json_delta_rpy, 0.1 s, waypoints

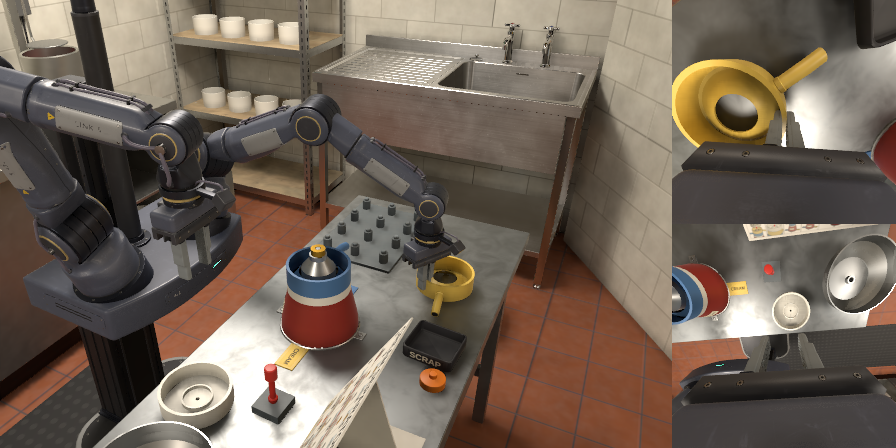R 402 -229 316, 0 0 -100, 1 -100 0, 40. L 644 271 36, 0 0 -100, -49 -87 0, 5. Base. Camera 977 -809 839, -41 77 -50, 88 47 -1

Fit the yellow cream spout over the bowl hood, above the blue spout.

{"right": {"position": {"x": -0.1, "y": -0.5, "z": 0.1}, "rotation": {"roll": -0.3, "pitch": 0.1, "yaw": -0.5}}, "left": {"position": {"x": -8.8, "y": -4.7, "z": 30.0}, "rotation": {"roll": -0.2, "pitch": 0.0, "yaw": 0.3}, "grip": 0.00}, "base": {"forward": 0.7, "left": -0.8, "turn_left": -0.1}}
